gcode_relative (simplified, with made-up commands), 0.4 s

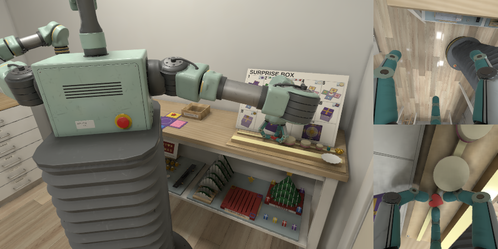R 160 -637 836, 2 -2 -100, -70 71 -3, 31, tips 0 -24 132, 21 12 132, -20 12 132. L 439 265 1056, 0 0 -100, 0 -100 0, 142, tips 0 82 147, 71 -41 147, -71 -41 147. Base. Camera -653 -199 1342, 89 -6 -44, -9 -99 -4

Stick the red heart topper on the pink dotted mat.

T1 G91 G1 X0.0 Y0.0 Z0.0 A0.0 B0.0 C0.0 S18.1
T1 M100 (thumb) 0.0 2.9 0.0
T1 M100 (index) -3.5 -1.8 0.0
T1 M100 (middle) 3.5 -1.8 0.0
